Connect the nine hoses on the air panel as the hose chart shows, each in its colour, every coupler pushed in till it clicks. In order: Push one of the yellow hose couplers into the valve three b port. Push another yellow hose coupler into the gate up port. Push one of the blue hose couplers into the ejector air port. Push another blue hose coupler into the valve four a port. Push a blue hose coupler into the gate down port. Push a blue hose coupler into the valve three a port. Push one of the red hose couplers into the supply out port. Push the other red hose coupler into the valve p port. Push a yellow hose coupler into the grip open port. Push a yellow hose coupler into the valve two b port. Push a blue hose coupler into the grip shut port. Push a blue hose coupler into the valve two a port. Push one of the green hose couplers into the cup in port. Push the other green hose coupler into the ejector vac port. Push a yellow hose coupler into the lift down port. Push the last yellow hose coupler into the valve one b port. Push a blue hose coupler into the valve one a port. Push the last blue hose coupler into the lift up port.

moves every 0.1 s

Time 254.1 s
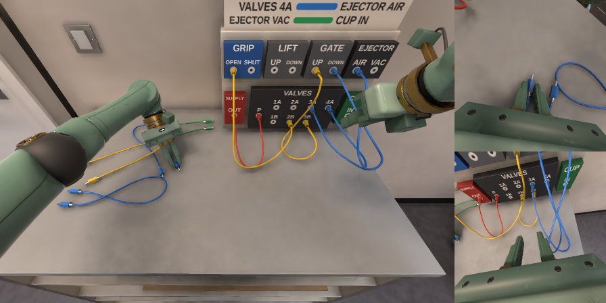C546 R566565330495582557600500509028e629537261 L461619346533582453418500443013e428562302 E500546

hold
L503492496500498500500e484497498
L508477489500495500500
L513464481500492499500
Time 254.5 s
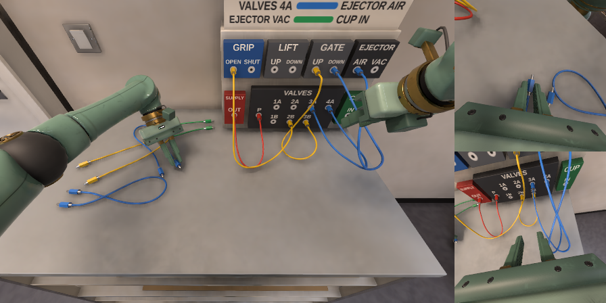C546 R566564330495582557600500509028e629536261 L463612343535582455421500439013e420561301 E500546

L518456475499488498500
L521455472498483498500
L523455470497479497500
L524457469497475496500
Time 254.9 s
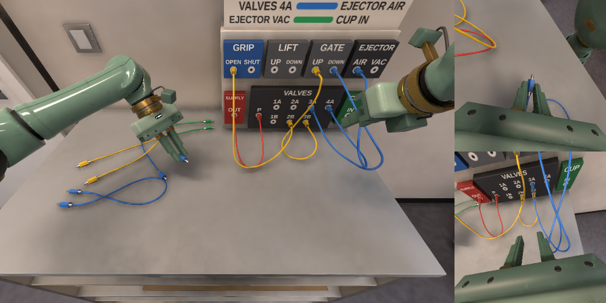C546 R566565330495582557600500509028e629536261 L472593331548580465441500419013e402556295 E500546

L525460467497472495500
L525472467497471494500
L525491469498470494500
L523495477498470493500e478502480
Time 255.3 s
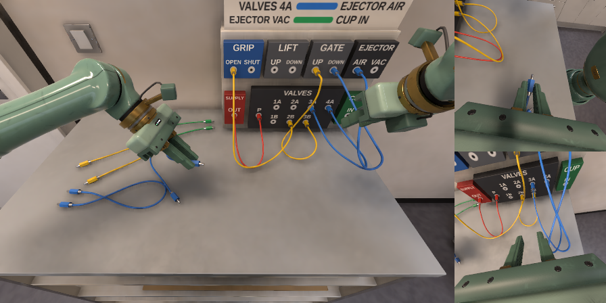C546 R566565330495582557600500509028e629537261 L483585318564576489482500402013e389555286 E500546

L519481488499470491500
L515466496501470490500
L513455501502470489500
L511449505503470489500
